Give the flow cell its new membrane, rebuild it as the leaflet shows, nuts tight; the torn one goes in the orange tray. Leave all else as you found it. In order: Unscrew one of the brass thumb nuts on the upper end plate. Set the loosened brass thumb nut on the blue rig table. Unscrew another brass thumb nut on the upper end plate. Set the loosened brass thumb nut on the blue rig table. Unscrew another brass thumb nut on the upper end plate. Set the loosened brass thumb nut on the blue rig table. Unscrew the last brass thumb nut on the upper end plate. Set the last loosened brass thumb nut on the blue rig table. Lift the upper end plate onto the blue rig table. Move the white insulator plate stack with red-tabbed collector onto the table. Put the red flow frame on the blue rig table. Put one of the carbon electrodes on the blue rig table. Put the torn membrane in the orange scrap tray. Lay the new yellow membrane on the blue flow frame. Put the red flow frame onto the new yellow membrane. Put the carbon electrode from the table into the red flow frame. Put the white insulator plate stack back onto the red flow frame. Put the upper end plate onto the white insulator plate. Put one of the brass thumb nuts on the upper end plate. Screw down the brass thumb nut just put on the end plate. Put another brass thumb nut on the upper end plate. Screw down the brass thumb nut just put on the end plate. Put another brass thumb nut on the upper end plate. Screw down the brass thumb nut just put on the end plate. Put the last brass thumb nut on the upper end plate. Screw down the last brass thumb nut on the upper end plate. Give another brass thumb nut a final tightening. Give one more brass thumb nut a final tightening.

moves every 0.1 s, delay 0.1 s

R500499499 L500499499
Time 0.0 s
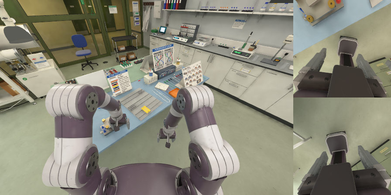C544 R535680320500600499600500502094e539556302 L457658334500600499600500501094e455546291

R500497499 L500497499
R500490499e500491500 L500490499e500491500
R500485499e500485502 L500484498e500484501
R500485499e500485502 L500484499e500484502
R500491499e500491501 L500491499e500491502
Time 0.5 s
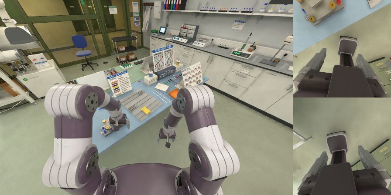C544 R535680320500600499600500502094e539557302 L457658334500600499600500501094e455547290

hold
R500499499
hold
hold
hold
B502499504
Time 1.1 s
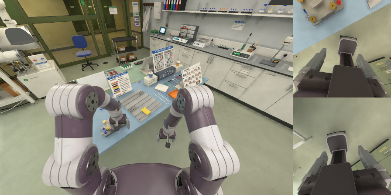C544 R535680320500600499600500502094e539556302 L457658334500600499600500501094e455546291

B507495513
B515489525
B522484538
B529481549
B534478558
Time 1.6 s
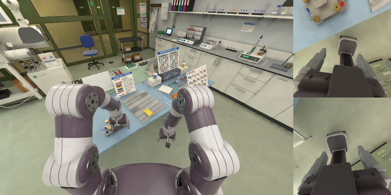C544 R535680321500600499600500502094e539556303 L457658335500600500600500501094e456546292

B538475565
B541473570
B543472574
B543472574
B543473572
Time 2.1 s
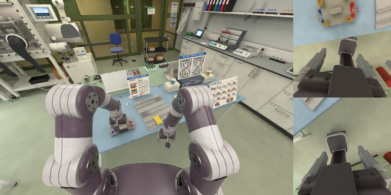C544 R534680321500600499600500502094e538556302 L457658334500600499600500501094e455546291

B541474569
B536477561
B531479554
B525483544
B519487533
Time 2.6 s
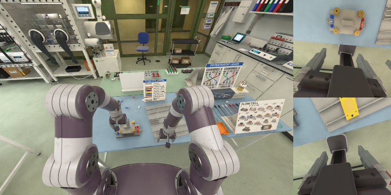C544 R534681320500600499600500502094e538556301 L457658333500600499600500501094e454546289

B511492520
hold
hold
hold
hold
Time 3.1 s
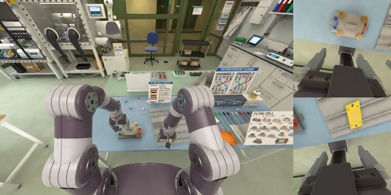C544 R534680320500600499600500502094e538556301 L457658333500600499600500501094e455546290

L501500501
hold
hold
hold
hold
